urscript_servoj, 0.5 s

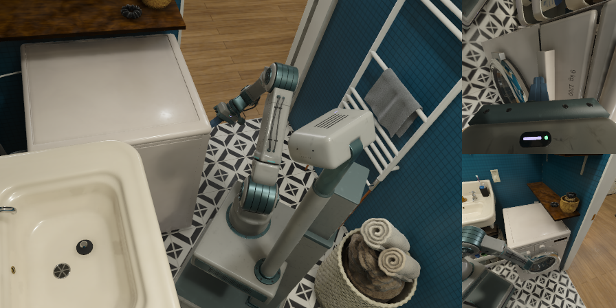R joints 72 43 11 107 43 54 -51, 389 -341 730, 48 49 -72, 51 51 69, 0. Torso joints 375. Camera 18 724 2016, 14 -60 -79, -89 -43 17
servoj([1.2500, 0.7569, 0.1851, 1.8693, 0.7471, 0.9479, -0.8981])
rq_move(255)
set_torso([0.375])

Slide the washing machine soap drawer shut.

servoj([1.3500, 0.7748, 0.1288, 1.7474, 0.6730, 1.1219, -0.9099])
rq_move(129)
